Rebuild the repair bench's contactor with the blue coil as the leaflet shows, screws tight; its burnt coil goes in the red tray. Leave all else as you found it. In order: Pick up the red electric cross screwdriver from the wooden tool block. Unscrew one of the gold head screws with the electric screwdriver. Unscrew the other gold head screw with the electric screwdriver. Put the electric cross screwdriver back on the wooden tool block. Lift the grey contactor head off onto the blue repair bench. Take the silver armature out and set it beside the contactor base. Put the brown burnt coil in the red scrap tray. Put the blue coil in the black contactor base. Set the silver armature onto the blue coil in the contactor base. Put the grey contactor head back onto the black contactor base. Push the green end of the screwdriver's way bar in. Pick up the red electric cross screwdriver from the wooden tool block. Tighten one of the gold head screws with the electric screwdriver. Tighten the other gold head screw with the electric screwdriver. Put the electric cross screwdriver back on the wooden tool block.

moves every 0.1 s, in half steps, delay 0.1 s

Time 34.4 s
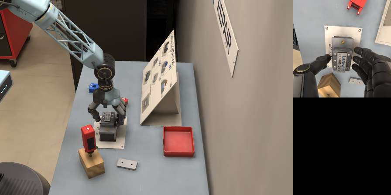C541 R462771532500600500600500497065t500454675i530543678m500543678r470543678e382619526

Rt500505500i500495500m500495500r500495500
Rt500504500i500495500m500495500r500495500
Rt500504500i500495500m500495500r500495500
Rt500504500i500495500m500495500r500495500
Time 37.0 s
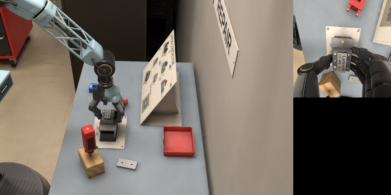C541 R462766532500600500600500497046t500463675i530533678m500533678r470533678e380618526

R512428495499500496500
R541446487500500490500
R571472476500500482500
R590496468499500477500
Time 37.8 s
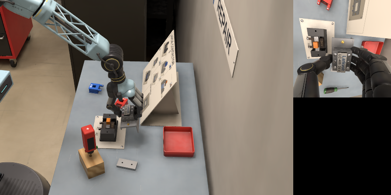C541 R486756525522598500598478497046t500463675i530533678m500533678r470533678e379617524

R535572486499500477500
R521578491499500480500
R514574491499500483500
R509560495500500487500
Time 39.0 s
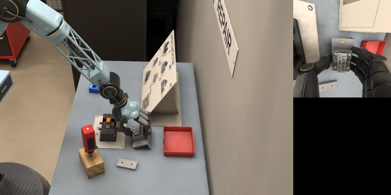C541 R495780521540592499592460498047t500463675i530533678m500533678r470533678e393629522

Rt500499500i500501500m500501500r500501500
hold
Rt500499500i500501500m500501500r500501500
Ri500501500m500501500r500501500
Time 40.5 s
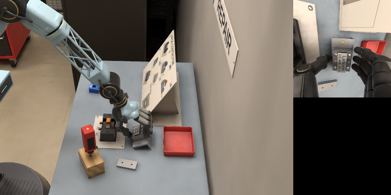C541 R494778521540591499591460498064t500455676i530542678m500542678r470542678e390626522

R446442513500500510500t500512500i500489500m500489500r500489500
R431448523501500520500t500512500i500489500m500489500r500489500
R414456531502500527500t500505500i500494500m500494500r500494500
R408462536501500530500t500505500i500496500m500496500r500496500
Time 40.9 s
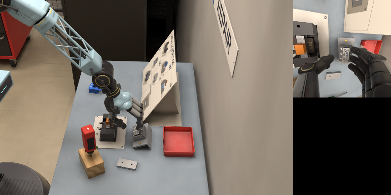C541 R484768523535594499594465497041t500466676i530531678m500531678r470530678e381619524

R411468534500500531500m500498499r500498499
R423482529500500528500t500507499i500496499m500496499r500496499
R441502523501500523500t500502500i500499500m500499500r500499500
R465528514501500514500r500501500
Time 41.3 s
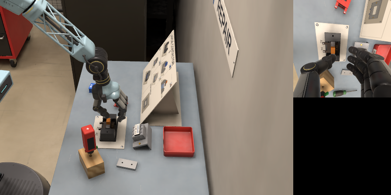C541 R466761530517599499599483497032t500471676i530527678m500526678r470526678e372613527

R485544507
R496548501r500501500
R500540500
R500530500
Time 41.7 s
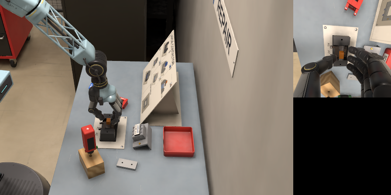C541 R462770532510599500599490497031t500472676i530526678m500526678r470527678e377616527

R500526500
R500516500
hold
hold
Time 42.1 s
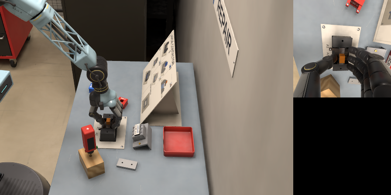C541 R462774532510599500599490497031t500472676i530526678m500526678r470527678e380618527

Rt500510500m500495501
Rm500489497
Rt500510500m500489496
Rt500505500m500489496
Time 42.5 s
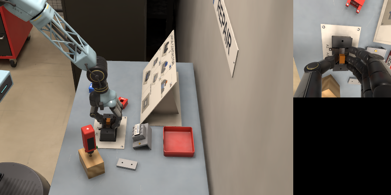C541 R462774532510599500599490497014t500480676i530526678m500518676r470527678e380618527

Rt500505500m500490496
Rt500507500m500489496
Rt500509499
Rt500511497
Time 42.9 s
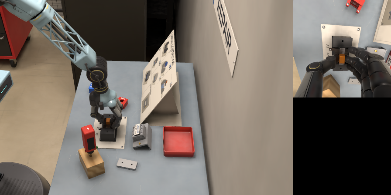C541 R462774532510599500599490497011t500481677i530526678m500516676r470527678e380618527

Rt500513495
Rt500513494
hold
hold
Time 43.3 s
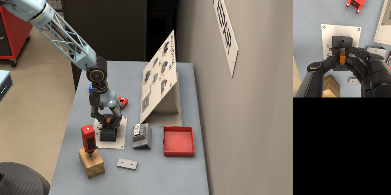C541 R461774532510599500599490497011t500483677i530526678m500517676r470527678e380618527

R502490499
R502478499
R502466499
R497460500
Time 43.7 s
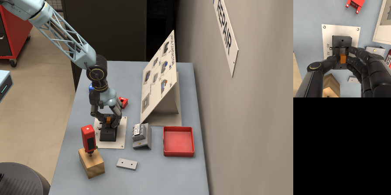C541 R462771532510599500599490497011t500484676i530526678m500518676r470527678e378617527

R484458500
R466462502
R437480502
R416500505
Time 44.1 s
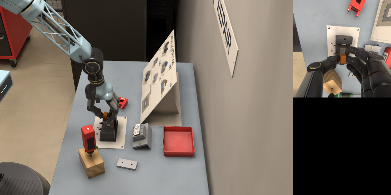C541 R457764532511599500599489497011t500484676i530526678m500518676r470527678e371612528

R404516503
R410524504
R424542503
R442556501
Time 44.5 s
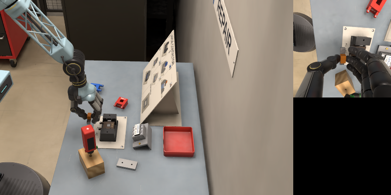C541 R439767532511599500599489497011t500484676i530526678m500518676r470527678e362607528

R459564500500500503500
R467562501
R477548501
R486534501
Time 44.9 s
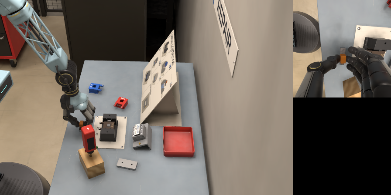C541 R430781533510600500599490497011t500484676i530526678m500518676r470527678e369611529

R493524501
R497520500
R500512500
hold
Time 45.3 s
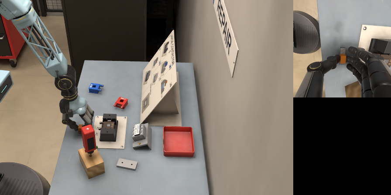C541 R429785533510600500599490497011t500484676i530526678m500518676r470527678e372613529

hold
hold
Rt500490500i500507500m500506500r500508501
Rt500492499m500505499
Rt500494498i500507500m500505499r500508500
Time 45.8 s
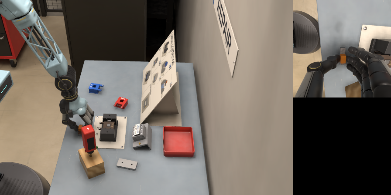C541 R429786533510600500599490497013t500483676i530528678m500519676r470528678e372613530

Rt500491499i500507500m500507500r500507500
Rt500488501m500510502
Rt500486501m500511502
Rt500487501m500510502
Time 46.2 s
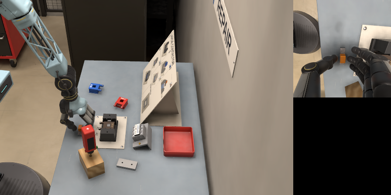C541 R429785533510600500599490497036t500470675i530537678m500530677r470538678e372613529

Rm500507501
hold
hold
hold
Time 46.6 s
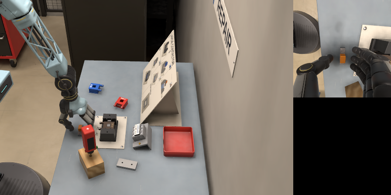C541 R429785533510600500599490497055t500460676i530538678m500538678r470539678e372613529

hold
R500478500t500497500i500503500m500503500r500503500
R500454500t500493500i500507500m500507500r500506500
R500432500t500491500i500509500m500509500r500508500
R502426499
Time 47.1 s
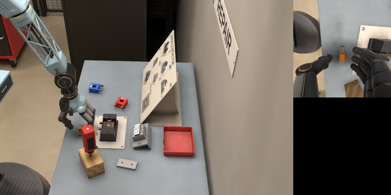C541 R429781533510600500599490497060t500457676i530541678m500541678r470541678e368610529

R517428499
R534436498
R567462497501500504500
R593486496501500507500
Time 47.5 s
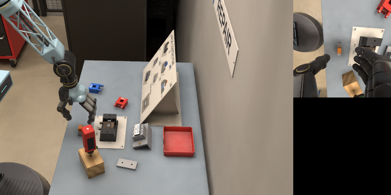C541 R434765532510600500599490497073t500451676i530547678m500547678r470547678e358606529

R606504496501500507500
R603506496499500506500e575542485
R586510497501500504500e568540485
R568518498
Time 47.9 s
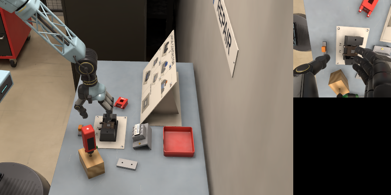C541 R452765532505600500600495497073t500451676i530547678m500547678r470547678e370612527

R541532500500500500500
R518542500
R504546499
R500542500
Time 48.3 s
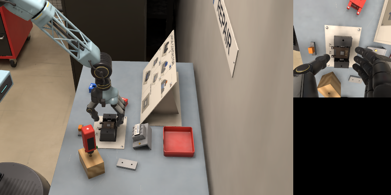C541 R462772532503600500600497497073t500451676i530547678m500547678r470547678e382619526

R498538501
R500536500
R499534498500500500500
R499528498
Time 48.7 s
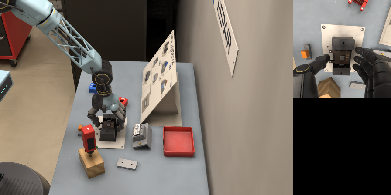C541 R462779532504600500600496497073t500451676i530547678m500547678r470547678e385622526

R499516498
hold
hold
hold
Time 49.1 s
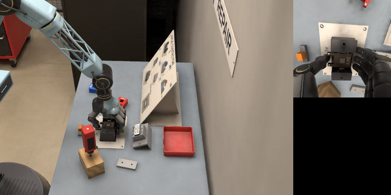C541 R462783532504600500600496497073t500451676i530547678m500547678r470547678e388624526

Rt500517500i500495500m500491501r500496500
hold
Rm500491501
Rm500491501
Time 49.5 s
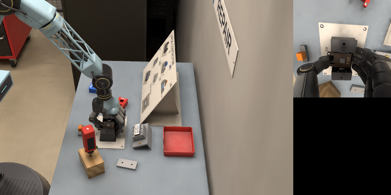C541 R462783532504600500600496497053t500463676i530543678m500540679r470544678e388624526

Rm500490500
Rt500504500m500490500
Rt500506499m500489498
R500500500t500507499m500489498
Rt500508499
Rt500509498
Rt500510497
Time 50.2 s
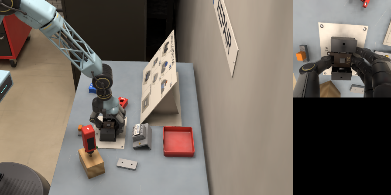C541 R462783532504600500600496497043t500467676i530543678m500533680r470543678e388624526

hold
R500498500
R500486500
R500470500
R502460499
R502456499
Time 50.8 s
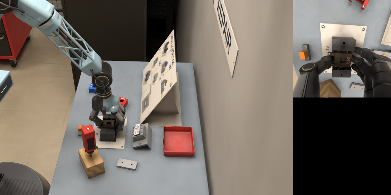C541 R461778532504600500600496497043t500467676i530543678m500534680r470543678e385621526

R503452500
R503440500500498500500
R513432497500492500500
R531432490501484502500
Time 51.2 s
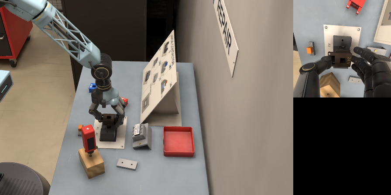C541 R462769532504600500600496498043t500468676i530543678m500534680r470543678e380618526

R560456479500470503500
R587482467500456503500
R600500464500448503500
R603504462500448503500
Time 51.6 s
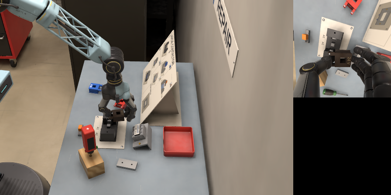C541 R476761527502600500598498522043t500468676i530543678m500534680r470543678e382620522

R600504464500448500500
R600506470500448500500
R597508470500448500500
R595508474502448499500
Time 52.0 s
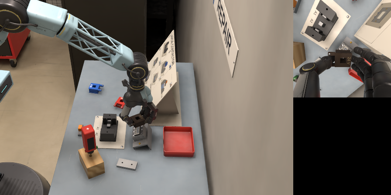C541 R496762521500600501583500556043t500468676i530543678m500534680r470543678e395632514

R592512476500448497500
R589512479502448496500
R587514483502448496500
R586514481502448496500
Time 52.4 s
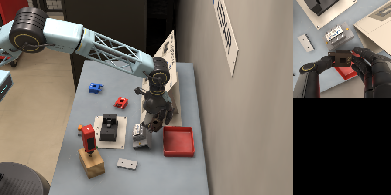C541 R515764516500600502556499583043t500468676i530543678m500534680r470543678e408648508

R584516483502448496500
R581518488503450497500
R571528488502458499500
R555536491500466497500
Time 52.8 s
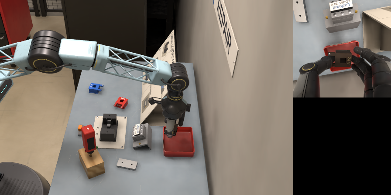C541 R532768513500600504523497597043t500468676i530543678m500534680r470543678e419668506

R530538496500480497500
R510532500
R500518500
hold
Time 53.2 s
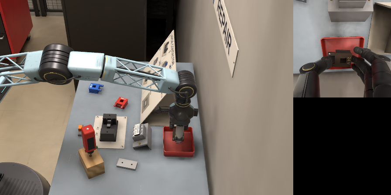C541 R538775512500600504511496599043t500468676i530543678m500534680r470543678e425682507

hold
hold
R500518497502500499500
R500536497503502497500
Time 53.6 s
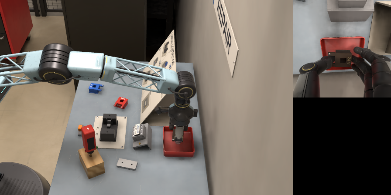C541 R537776512500600504511496599043t500468676i530543678m500534680r470543678e425681507

R500544497
R500536500
R498528501
R500522500
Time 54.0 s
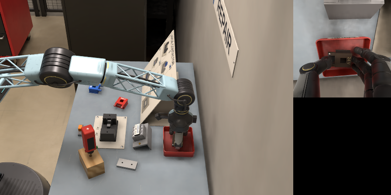C541 R538784512501600505512495599043t500468676i530543678m500534680r470543678e425684506

R500512500
R500504500
hold
hold
Rt500486500m500507500
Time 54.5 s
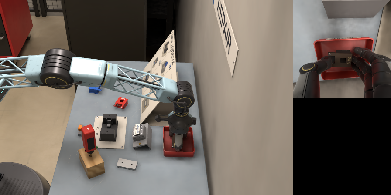C541 R538786512501600505512495599043t500468675i530543678m500534680r470543678e426686506

Rt500484500m500510500
Rt500483500m500510500
Rt500484500m500503500
Rt500490500m500497500
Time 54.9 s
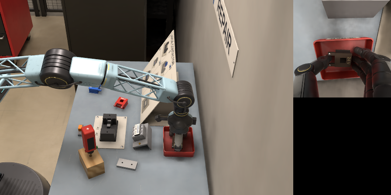C541 R538786512501600505512495599065t500455675i530543678m500543680r470543678e426686506

Rt500498501m500495500
Rt500506501
hold
hold
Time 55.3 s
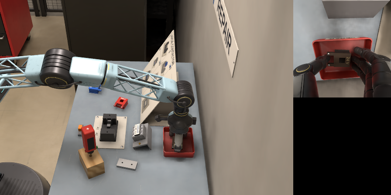C541 R538786512501600505512495599063t500452676i530543678m500539681r470543678e426686506

R498504501503500500500
hold
hold
R500480503t500498500i500502500m500506498r500502500
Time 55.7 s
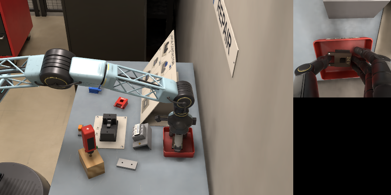C541 R538786511501600505512495599060t500455676i530543678m500539681r470543678e426686506

R500456503t500494500i500506500m500509498r500505500
R494430502500498500500t500493500i500506500m500509498r500506500
R481426502500494500500t500495500m500506499
R457438507500486500500
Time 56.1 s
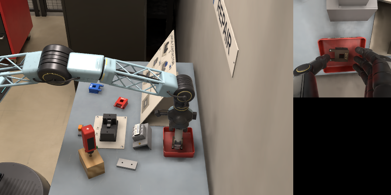C541 R537776512501600505511495599074t500450676i530548678m500547678r470548678e424681506

R434456511500478500500e452408470
R411468514498472501500e441400466
R399472516498468501500
R392474516498466501500
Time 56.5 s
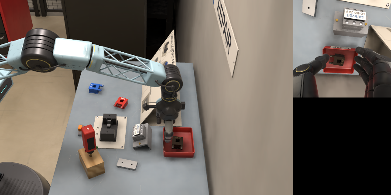C541 R522768514501600504495496600077t500449676i530548678m500549678r470549678e415663501

R390474518498466501500
R389476516498466501500
R390476518498464501500
R393476521498464501500
